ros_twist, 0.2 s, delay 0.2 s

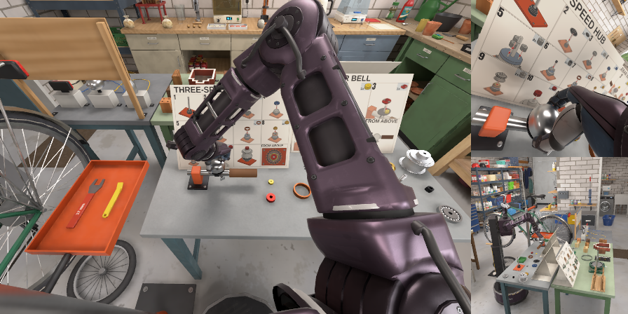R 497 -157 101, -1 0 -100, 59 -80 -1, 51, tips 13 7 105, 20 71 105, 4 70 105, -8 34 51, -17 33 47. Base. Head -27 47. Camera 122 -36 552, 61 -31 -73, -45 -89 0

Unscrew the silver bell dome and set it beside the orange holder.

twist: {linear: {x: 0.000, y: 0.004, z: 0.001}, angular: {x: 0.02, y: 0.00, z: 2.06}}
gripper: {position: 0.036}
thumb: {thumb_x: 0.000, thumb_y: 0.000, thumb_z: 0.000}
index: {index_x: 0.000, index_y: 0.000, index_z: 0.000}
middle: {middle_x: 0.000, middle_y: 0.000, middle_z: 0.000}
ring: {ring_x: 0.000, ring_y: 0.000, ring_z: 0.000}
little: {little_x: 0.000, little_y: 0.000, little_z: -0.005}
cmd_vel: {linear: {x: 0.000, y: 0.000}, angular: {z: 0.00}}
head: {pan: 0.00, tilt: 0.00}
